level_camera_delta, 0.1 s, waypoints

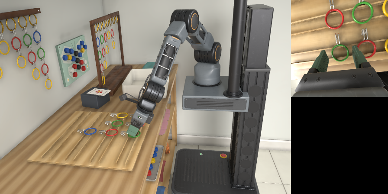R -83 528 887, -48 87 10, 21 0 98, 67. Base. Camera 580, -3 40 91, 100 7 0

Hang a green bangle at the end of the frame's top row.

R492518502500500500497 B500500500
